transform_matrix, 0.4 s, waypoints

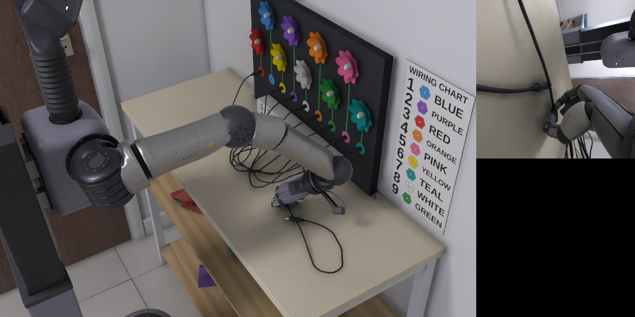R 498 -151 2, 11 50 -86, -95 30 5, 3, tips 14 27 91, 15 49 92, 6 36 62, -8 34 55. Base. Camera -102 -1064 1013, 36 70 -62, 87 -50 -6
matrix: -0.285 -0.952 0.114 0.498 -0.813 0.303 0.497 -0.151 -0.508 0.049 -0.860 0.002; gripper: 0.003; thumb: 0.014 0.027 0.091; index: 0.015 0.049 0.092; middle: 0.006 0.036 0.062; ring: -0.008 0.034 0.055
base: 0.000 0.000 0.000

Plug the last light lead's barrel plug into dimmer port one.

matrix: -0.287 -0.952 0.109 0.498 -0.819 0.303 0.487 -0.151 -0.497 0.051 -0.866 0.022; gripper: 0.000; thumb: 0.016 0.037 0.086; index: 0.017 0.039 0.087; middle: 0.006 0.036 0.058; ring: -0.008 0.034 0.052
